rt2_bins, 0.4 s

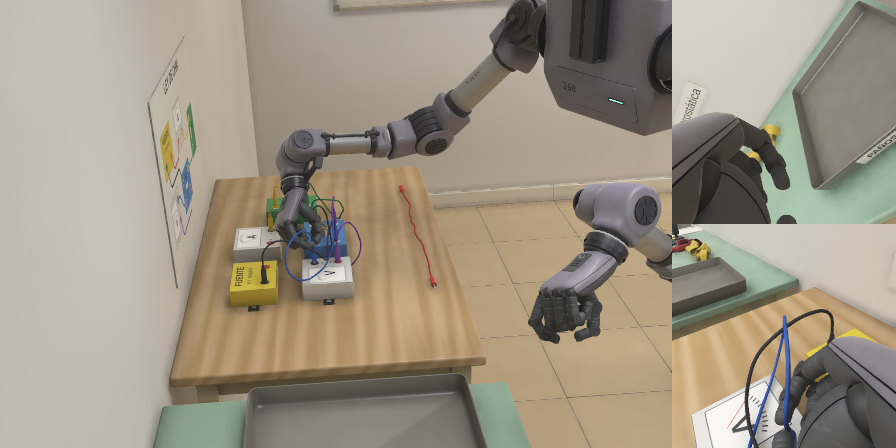R 512 -370 81, -31 57 -76, 94 31 -15, 0, tips 16 35 109, 21 54 110, 5 43 74, -11 40 66, -27 38 60. L 463 361 208, 21 38 -90, -96 24 -12, 10, tips 15 -29 108, 22 -64 110, 5 -43 74, -11 -40 66, -27 -38 59. Base. Camera 1241 1141 918, -42 -80 -42, -87 48 -6

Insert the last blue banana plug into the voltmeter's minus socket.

0 128 128 125 128 128 128 255 128 132 128 128 123 127 128 128 128 128 128 128 128 128 128 128 128 128 128 128 128 227 128 128 128 128 128 128 128 128 128 128 128 128 128 128 128 128 128 128
